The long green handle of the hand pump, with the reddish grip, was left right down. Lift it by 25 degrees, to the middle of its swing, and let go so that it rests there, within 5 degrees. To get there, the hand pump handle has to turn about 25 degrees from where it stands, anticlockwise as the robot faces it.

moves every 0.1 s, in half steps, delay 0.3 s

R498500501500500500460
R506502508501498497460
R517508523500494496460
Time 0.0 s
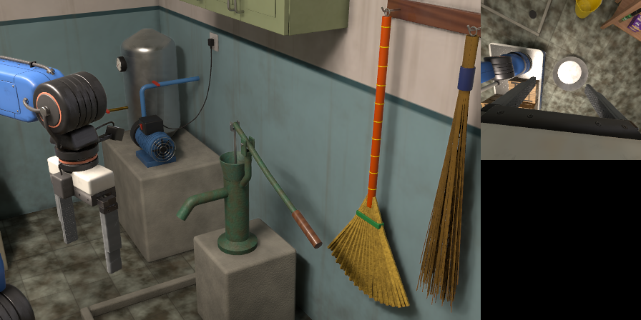C524 R430645474500600500572500431128

R531514541502490495460
R543518558505488491478
R554522568505484487500
R560526578506480484500
R565528583506480484500
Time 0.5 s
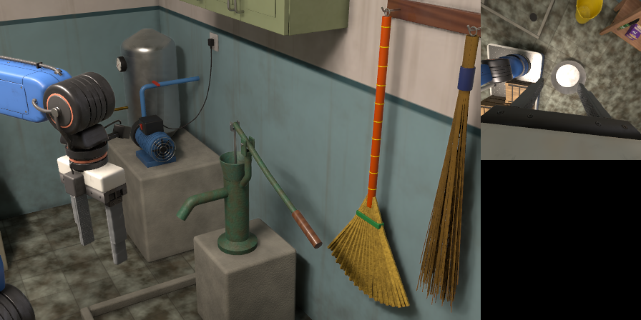C524 R438648484505600502577498436069

R566528587506480484500
R566528587506480484500
R566528585508480483500
R566528585508480483500
R566528587506480484500
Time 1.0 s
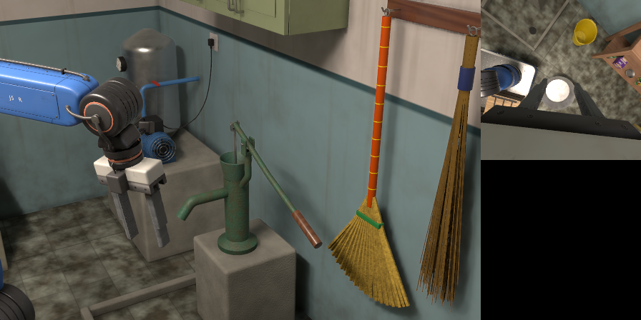C524 R454655505516598508586490450069

R566528587506480484500
R566528585508480483500
R564528586508480483500
R564530586506480484500
R566530585506480484500
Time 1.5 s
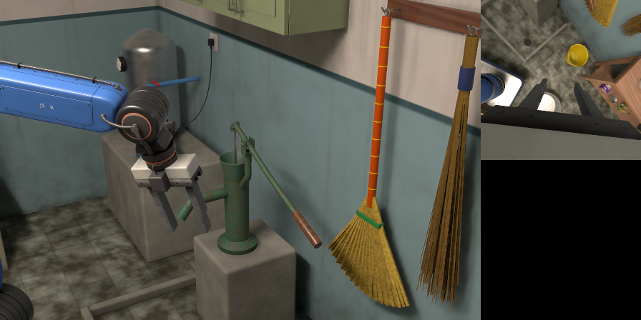C524 R474664530528594518592479468069

R566530587509480485500
R564528586508480483500
R564530586508480483500
R564530586506480484500
R566532585506480484500
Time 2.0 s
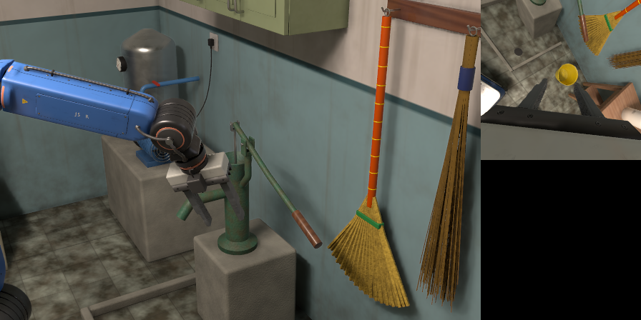C524 R491672553536589528593468484069

R564532586508480483500
R563532584508480483500
R563534584506478484500
R561536585506480484500
R560538583506480484500
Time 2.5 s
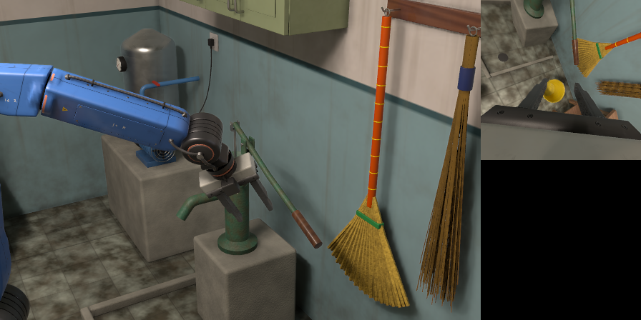C524 R507680574541583538590457497069

R560538583506480484500
R556540574507482486500
R549538566507482486500
R540532550506486489500
R526526534505490491500
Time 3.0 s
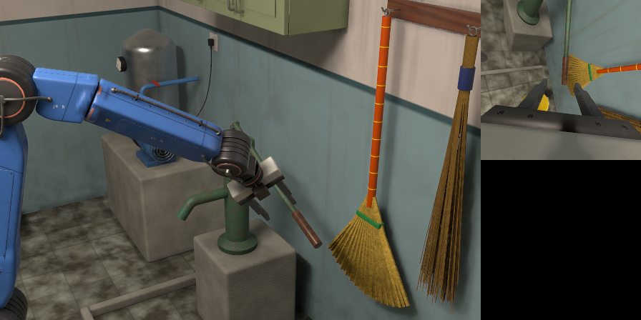C524 R523691596542576550583446511069

R512516519
R503506507
hold
hold
hold
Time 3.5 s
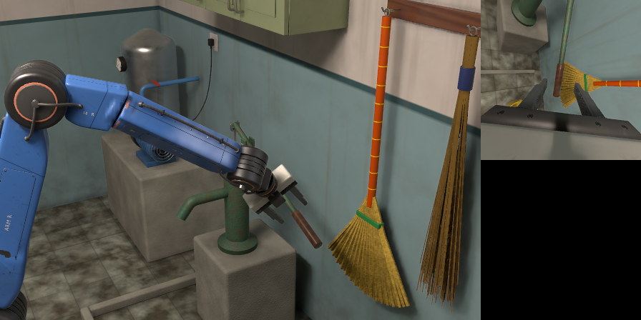C524 R530697604543572555579440516069

hold
hold
R497498499
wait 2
R501502502
R508516508
R515534515
R525554522
R533566529
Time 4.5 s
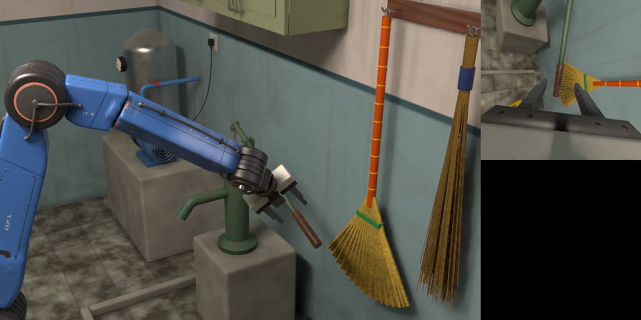C524 R530697604543571555579440516069

R535570535
R536568537
R531560537
R525548533
R519532522
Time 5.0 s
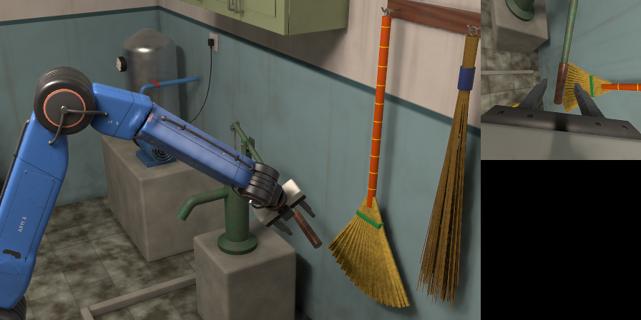C524 R538714612543572555579441516069

R511520515
R504508509
hold
hold
R499498498500500500460
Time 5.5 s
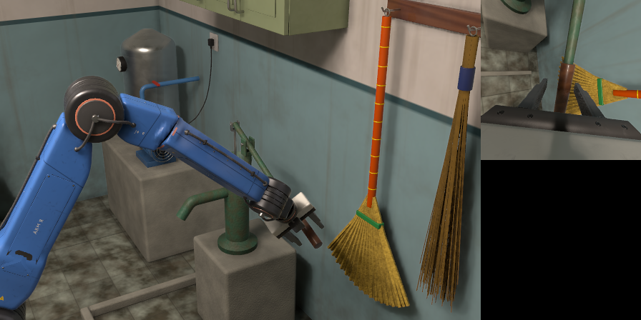C524 R544724619543572555579440516069

R499498498500500500460
R498500501500500500460
hold
R498498501500500500460
R495500498500500500467
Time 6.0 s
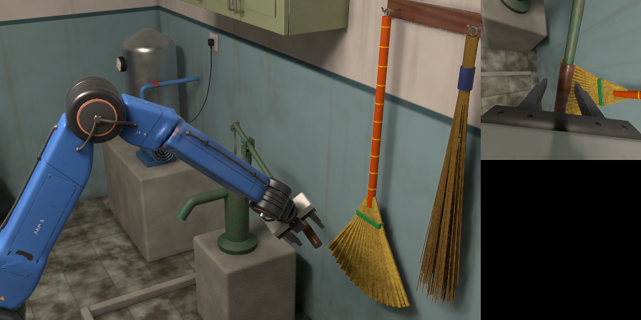C524 R544725619543572555579441516045

hold
hold
R490504498
hold
hold
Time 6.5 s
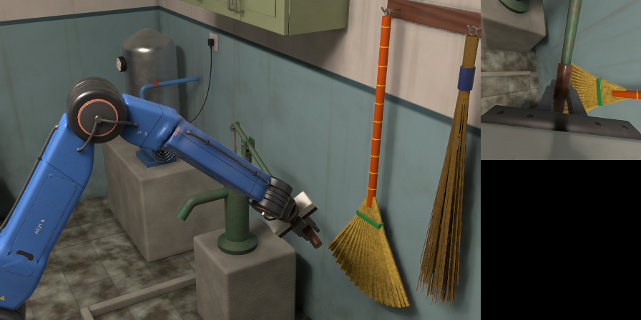C524 R545724619543571555579440515027

hold
R497490493497500497500
R502476490492500497500
R507454482486498493500
R511434475482498488500
R511422475479498487500
R508406473479498487500
R506400478479498487500
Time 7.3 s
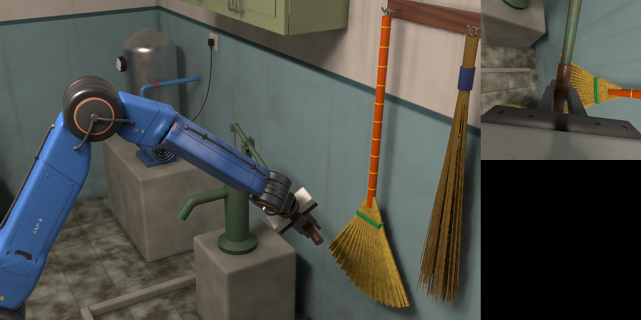C524 R547718617546574550577439519027

R503402481481498486500
R501406487483498486500
R500406489483498486500
R498410495485498487500
R495420498488496488500
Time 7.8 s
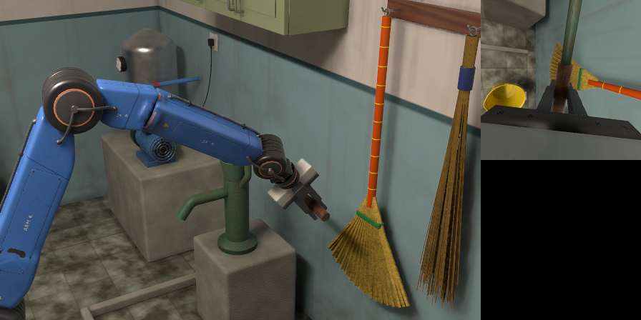C524 R550697611554578533570437533027

R494434501492496491500
R492448501495496493500
R493462503
R493472503
hold
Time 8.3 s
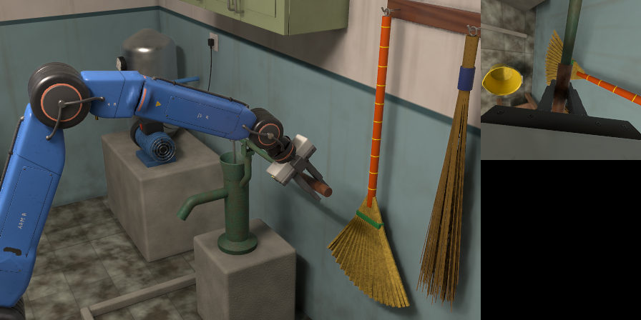C524 R550685610559577524566437540027

hold
R495486498500500500500
hold
hold
R493486499
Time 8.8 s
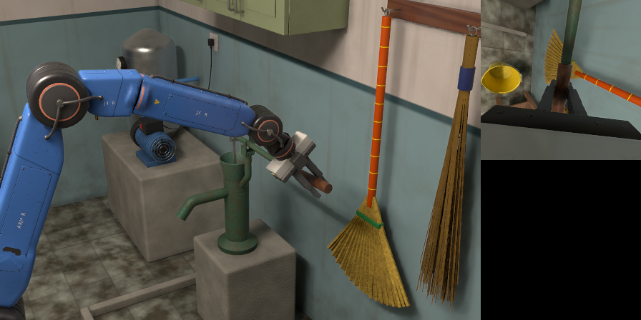C524 R550684610559577524566437541027

R496498502500500500540
R496498502500500500540
R498498501500500500540
R497496499500500500540
R497498499500500500522
hold
R496498500
R486482497501498497500
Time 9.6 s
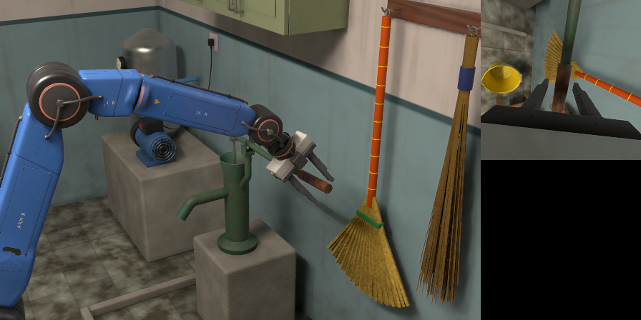C524 R550684610559577524566437541067

R473464494
R457440486
R442424477
R433414471
R433416471
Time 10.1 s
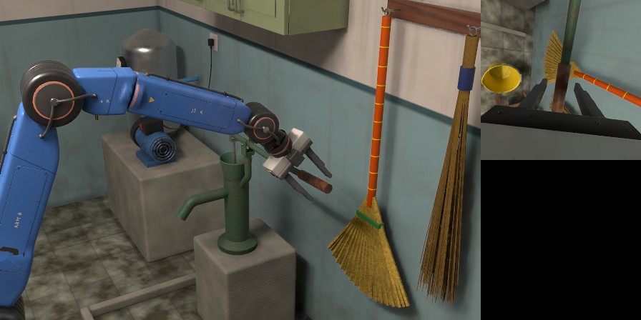C524 R545677608560576525565436541070

R443428475
R457444482
R474468490
hold
hold
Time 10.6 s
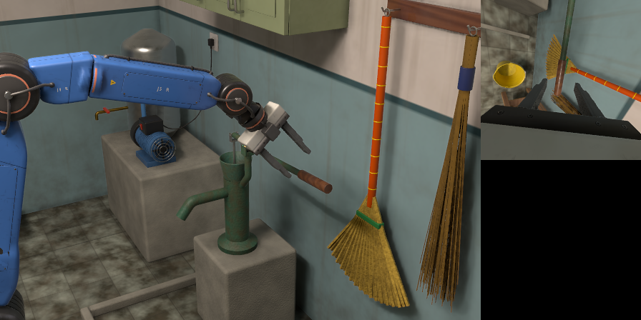C524 R529657602560576525565436541070

hold
hold
hold
hold
hold
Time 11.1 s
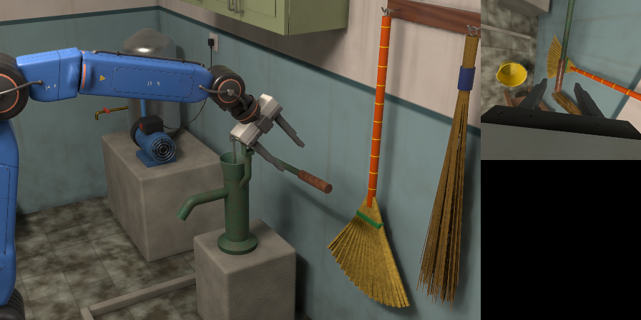C524 R528655601559576525565436541070

hold
hold
hold
hold
hold
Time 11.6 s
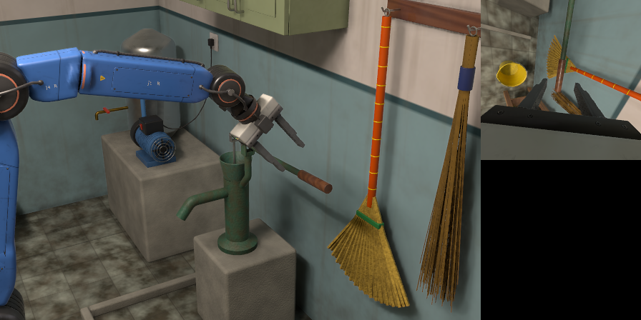C524 R528656601559576525565436541070

done
